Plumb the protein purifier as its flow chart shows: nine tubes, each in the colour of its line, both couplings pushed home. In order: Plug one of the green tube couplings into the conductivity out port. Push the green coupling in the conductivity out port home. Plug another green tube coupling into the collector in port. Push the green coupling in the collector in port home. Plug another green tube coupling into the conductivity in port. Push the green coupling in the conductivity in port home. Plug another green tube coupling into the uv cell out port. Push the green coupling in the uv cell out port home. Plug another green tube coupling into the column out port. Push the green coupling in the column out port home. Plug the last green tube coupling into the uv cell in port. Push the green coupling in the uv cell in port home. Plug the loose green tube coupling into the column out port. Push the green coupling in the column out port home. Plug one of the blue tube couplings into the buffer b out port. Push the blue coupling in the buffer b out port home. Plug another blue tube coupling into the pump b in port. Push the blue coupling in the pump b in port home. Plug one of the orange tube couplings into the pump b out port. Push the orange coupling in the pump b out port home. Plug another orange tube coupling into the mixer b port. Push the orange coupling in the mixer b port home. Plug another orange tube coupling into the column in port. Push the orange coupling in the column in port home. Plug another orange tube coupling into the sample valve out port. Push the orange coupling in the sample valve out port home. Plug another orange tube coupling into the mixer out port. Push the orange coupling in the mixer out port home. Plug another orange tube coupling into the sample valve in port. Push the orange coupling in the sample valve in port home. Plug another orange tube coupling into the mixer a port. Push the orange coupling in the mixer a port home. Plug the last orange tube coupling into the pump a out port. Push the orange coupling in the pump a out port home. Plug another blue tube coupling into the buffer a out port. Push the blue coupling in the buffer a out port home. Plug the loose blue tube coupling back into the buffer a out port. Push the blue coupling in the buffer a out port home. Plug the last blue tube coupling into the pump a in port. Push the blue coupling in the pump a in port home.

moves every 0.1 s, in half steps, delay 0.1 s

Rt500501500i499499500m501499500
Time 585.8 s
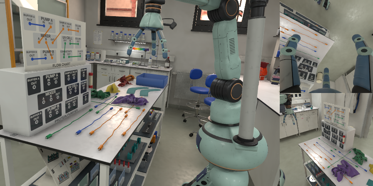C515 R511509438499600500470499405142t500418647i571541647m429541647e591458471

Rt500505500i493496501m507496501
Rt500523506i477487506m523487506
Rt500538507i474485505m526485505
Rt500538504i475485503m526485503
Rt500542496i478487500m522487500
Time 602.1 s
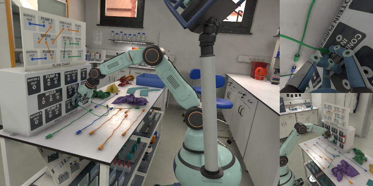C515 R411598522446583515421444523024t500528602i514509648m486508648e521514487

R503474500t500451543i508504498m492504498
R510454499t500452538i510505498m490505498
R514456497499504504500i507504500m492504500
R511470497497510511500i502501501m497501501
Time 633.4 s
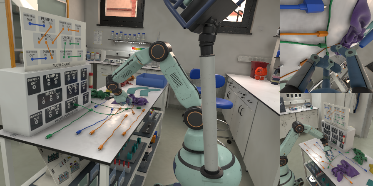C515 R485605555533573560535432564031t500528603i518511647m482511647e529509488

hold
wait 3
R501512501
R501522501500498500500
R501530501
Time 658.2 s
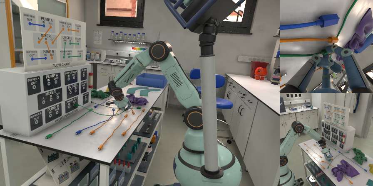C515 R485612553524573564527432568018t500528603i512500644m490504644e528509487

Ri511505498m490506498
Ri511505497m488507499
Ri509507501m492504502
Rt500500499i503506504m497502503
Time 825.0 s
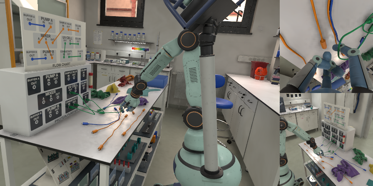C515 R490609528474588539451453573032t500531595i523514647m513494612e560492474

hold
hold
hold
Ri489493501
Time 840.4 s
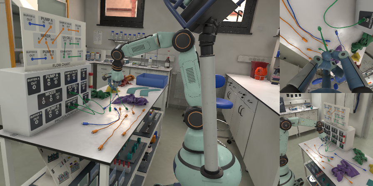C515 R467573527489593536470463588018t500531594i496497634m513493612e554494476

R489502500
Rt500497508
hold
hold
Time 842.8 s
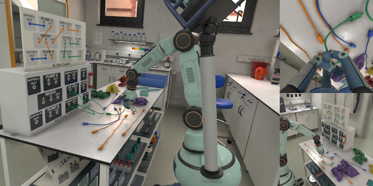C515 R490604531489597524461474588018t500531595i496497634m513493611e556494477

R511522500m505497485
R506512500
hold
R500500500t500497508
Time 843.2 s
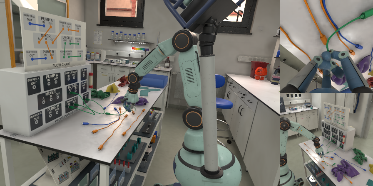C515 R492608531489597524461474588018t500531594i496497634m513493612e555494478

hold
Rt500497508i506504508
Rt500497509i518512511
hold
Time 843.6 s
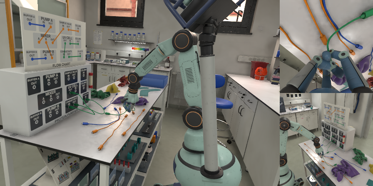C515 R492608531489597524461474588016t500531594i502501641m513493611e555494478

Ri515509504
Rt500497508i516509503
Ri516509502
Ri517510502
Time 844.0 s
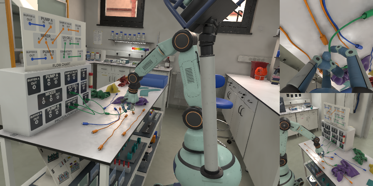C515 R492608531489597524461474588030t500531594i520512646m513493611e555494478

Rt500497508i517509500
Ri512507500
hold
hold
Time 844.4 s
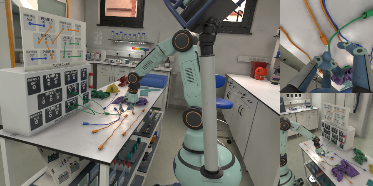C515 R492608531489597524461474588044t500531594i538522646m513493611e555494478

Rt500497509
hold
hold
hold
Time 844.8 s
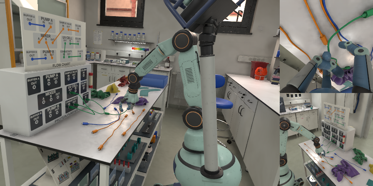C515 R492608531489597524461474588045t500532595i539523646m514493611e555494478

hold
hold
Rt500497508
hold
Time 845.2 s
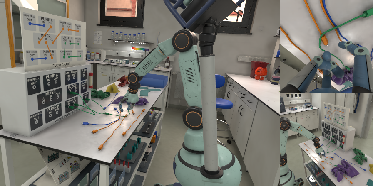C515 R492608531489597524461474588045t500532594i539523646m513493611e555494478

R500496500500498500500
R493480499503498506500
R482464496504496510500
R470464493498486516500
R463474494493476518500t500497508
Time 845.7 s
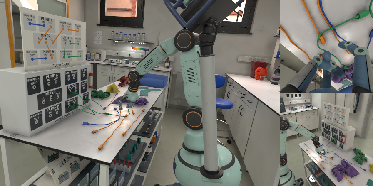C515 R490604530485596525461471587045t500532594i539523646m514493611e558493476

R465484496491474520500
R470492496493474518500
R473496496497472520500
R476500496498472521500
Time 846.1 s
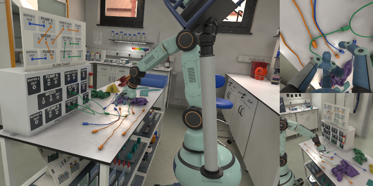C515 R482600529469594516449469580045t500531594i539523646m514493611e559493476

R477502497503474520500t500497508
R477502497506476520500
R479502496510476518500t500497508
R479502496513478518500t500497509
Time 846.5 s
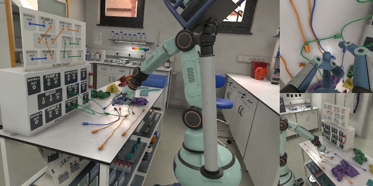C515 R477600528453588509439460569045t500532594i539523646m514493611e559493476

R479504496515478516500
R477504497518480513500
R477506497520480511500
R476506496521480510500
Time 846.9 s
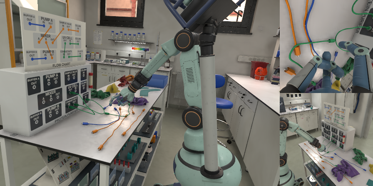C515 R472600527442580511435446553045t500532595i539523646m514493611e558493477

R475508497524480507500
R473510498524482504500t500497508
R473510498523484503500
R475512500520486500500
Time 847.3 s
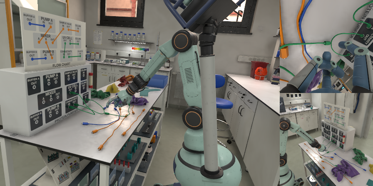C515 R465602526435575516432434531045t500532594i539523646m514493611e554495479

R477514500514490500500
R479512501510492499500t500497509
R487508501
hold
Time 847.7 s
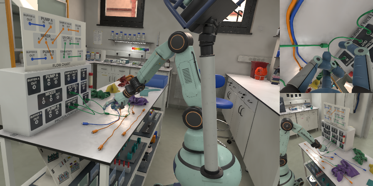C515 R460605527435573518429432520045t500532595i539523646m514493611e550496481

hold
Ri492495500m500499506
Ri484491500m494503512
Rt500497507m485508518
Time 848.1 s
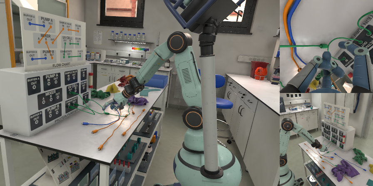C515 R460605527435573518429432520042t500531597i535521647m513492616e550496481

Rm484510517
Rm482511516
Rm480512513
Rm482510510
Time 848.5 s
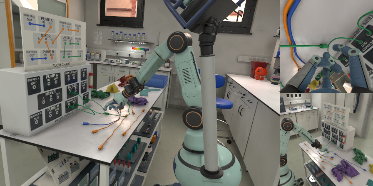C515 R460605527435573518429432520024t500529602i524514646m497502634e550496481

Rm486508508
hold
hold
hold
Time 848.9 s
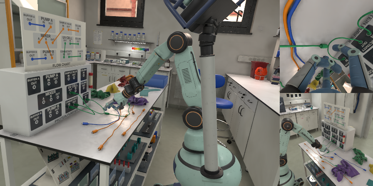C515 R460605527435573518429432520038t500529602i523514646m478512646e550496481

hold
hold
hold
hold
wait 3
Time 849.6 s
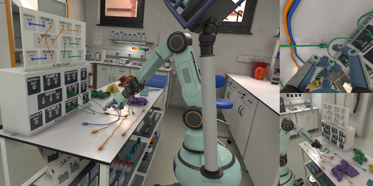C515 R460605527435573518429432520038t500528602i523514646m477513646e550496481

hold
R499510501
R499520501
R499528501
R500530500501502501500
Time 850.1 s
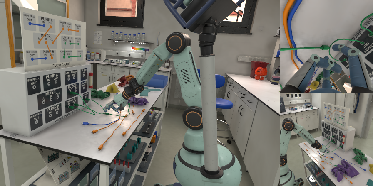C515 R460608527435573518429432520038t500529602i523514646m477513646e548497482

R500526500
R501518501
R501510501
hold
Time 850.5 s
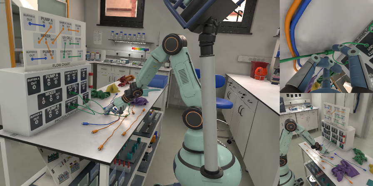C515 R460613527434573520430431520038t500529602i523514646m477513646e545499484

hold
hold
Ri492495500m509495500
Ri483490495m518490494
Ri482489493m519489493
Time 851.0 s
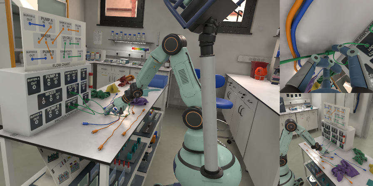C515 R460613527434573520430431520032t500528602i519511647m481511647e545499485

Ri482489491m519489490
Ri481490488m520490487
Ri480492487m520491486
R501504499499500499500i480494488m520493487
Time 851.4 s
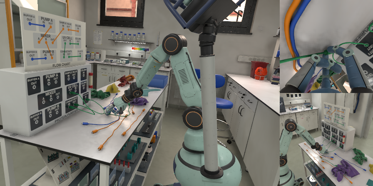C515 R460613527434572520430431520019t500528602i513503644m489503643e545499485

hold
Rm519495488
hold
hold
R517488489
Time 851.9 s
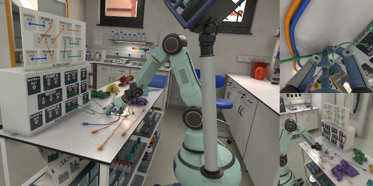C515 R460613527434573519430431520019t500529602i512503643m489502643e545499484

R534468472
R543446452
R543438435
R533438428
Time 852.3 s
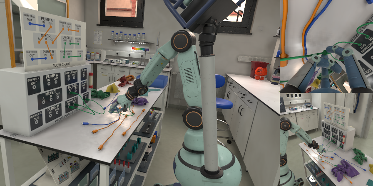C515 R467605520434573519430431520019t500529602i512501643m488500642e554495479

R520446435
R509462452
R503474466499498499500
R502484476
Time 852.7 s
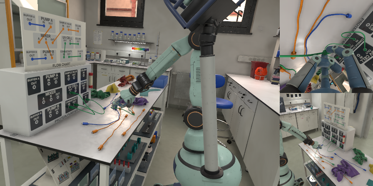C515 R471594507434573519430431520019t500528602i512501643m488500642e571491470

R500488483
R500488486
R499488487
R499488487e513500499
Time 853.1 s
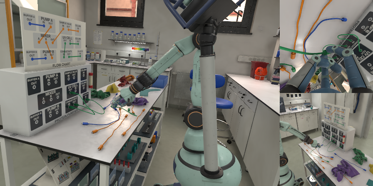C515 R472591503434573518430432520019t500529602i512501643m488500642e575490469

R499488487
R503484486
R502478484
R497484483
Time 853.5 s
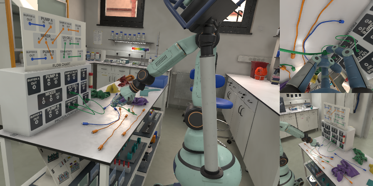C515 R472588500434573518429432520019t500528602i512501643m488500642e578490468

R496480479
R496468467501500499500
R495456455
R486436446
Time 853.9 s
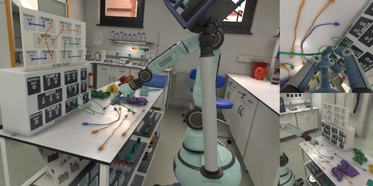C515 R471583495435574518429433520019t500529602i512501643m488500642e582490468

R475420443499500499500
R458412457
R442420484
R426440525499498499500
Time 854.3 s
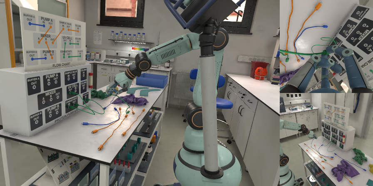C515 R465566485435574518429433520019t500529602i512501643m488500642e587490472

R422468560
R422492580
R425510586500500500500
R430524586
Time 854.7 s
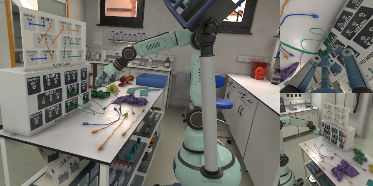C515 R448560498436575516427434520019t500528602i512501643m488500642e573491471

R430538586
R429548579500500500500
R427552572
R428550560
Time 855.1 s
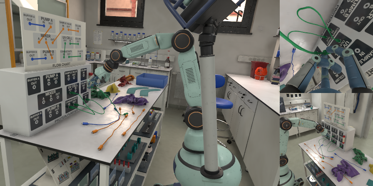C515 R431570517437576516426435520019t500529602i512501643m488500642e548497479

R433544546
R443534531
R456522518
R477510508
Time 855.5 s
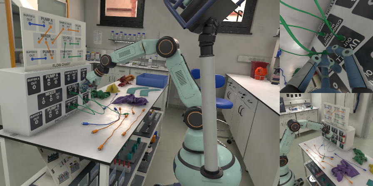C515 R418577524437576516426435520019t500528602i512501643m488500642e535504484

hold
hold
hold
hold
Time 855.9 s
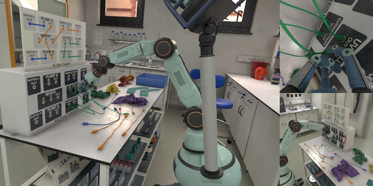C515 R417577525437576516427435520019t500529602i512501643m488500642e534504484

R500500497501500504500
R501502499503498509500
R501502499504498510500
R501502499503498509500
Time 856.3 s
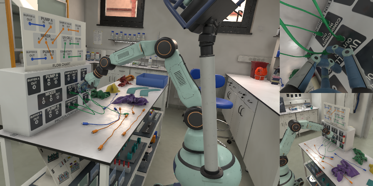C515 R417577524433572517430431518019t500528602i512501643m488500642e535504484

R501502499503498506500
R499500501
R484500504
R470500507
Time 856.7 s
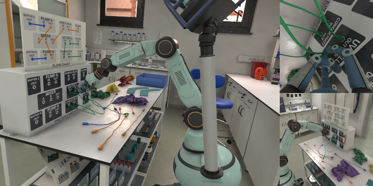C515 R417577524431570517432429517019t500528602i512501643m488500642e536503484

R469500508
R476498507
R483498506
R487502504
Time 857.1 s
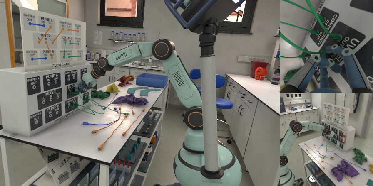C515 R412577526431571517431429517019t500529602i512498641m489494640e532506485

hold
hold
R500504500
R507504499
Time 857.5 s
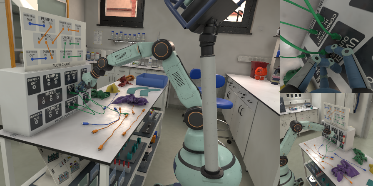C515 R412577526431571517432429517020t500528602i512498641m489494639e532506485

hold
R503500500
hold
hold
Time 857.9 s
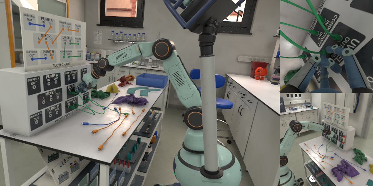C515 R413577525431570517432429517019t500529602i512500642m489496641e532506485

hold
Ri499502498m498503500
Ri510506498m490506498
Ri510506498m490506498
Ri510505498m490506498
Ri504505503m495507505
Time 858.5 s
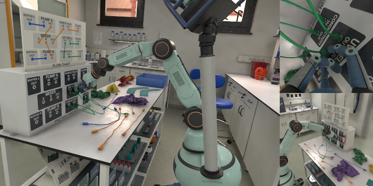C515 R413577525431570517432429517027t500528602i518504640m482500639e532506485

Rt500500499i497503504m503505505
Ri493501504m507504505
Rt500500501i495500503m505503503
Rt500500501i497500503m502502503
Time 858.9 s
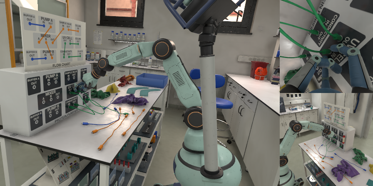C515 R413577525431570517432429517031t500528601i520509644m481507644e532506485

Rm501501502
hold
hold
R507474499t500488521
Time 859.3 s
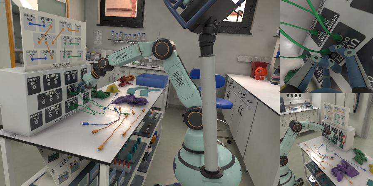C515 R413577525431571517432429517028t500529602i517509647m483509647e532506485

R514450497t500451543i504503500m496503500
R517450494499506507500t500452538
R511466494497512514500
R510482490491520525500t500486505
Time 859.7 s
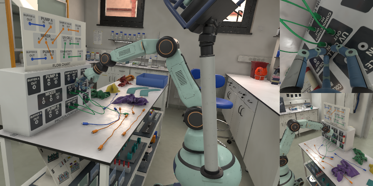C515 R416568524428567519436426520027t500482645i520512647m480512647e538502483

R510490487487528535500
R509498489481532541500
R501512490474532548500t500499500
R499524496471530554500
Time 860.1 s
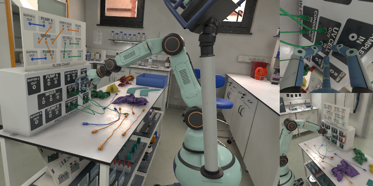C515 R417566523418550528462416540031t500477646i521512647m479512647e542499480

R494530497469524556500
R496532504470518549500
R496538507476512535500
R496538510484508521500
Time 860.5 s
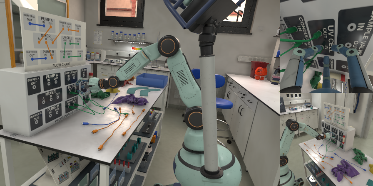C515 R415573523409524534503422563032t500476646i521512647m479512647e536503482

R497534508
R499522507499502501500
R500510503500500497500
hold
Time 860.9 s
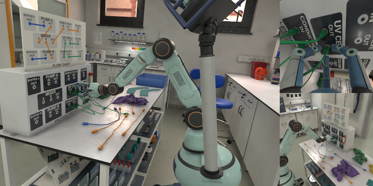C515 R415578525409522535507425565032t500476646i521512647m479512647e532505483

hold
hold
R499500501509500497500t500504500i495497500m505497500
R497500503516500496500
